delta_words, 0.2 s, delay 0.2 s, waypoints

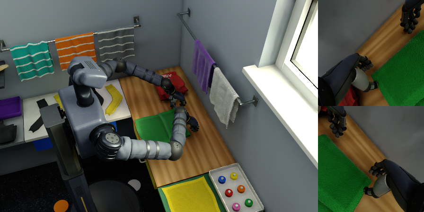R 167 1547 1267, -14 99 -8, 85 16 50, 48, tips 15 16 124, 21 78 126, 4 78 126, -13 79 122, -28 80 109. L 108 1547 1458, -15 99 -3, -97 -15 -16, 48, tips 15 -15 124, 21 -78 125, 4 -78 125, -12 -78 122, -28 -80 109. Base. Camera 2397, 0 73 69, 100 1 0

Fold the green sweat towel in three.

R left 1 down 1 tipright 1 open 1t500500500i500500500m500500500r500500500l500500500 L down 1 near 1 tipright 1t500500500i500500500m500500500r500501500l500500500 B500500500
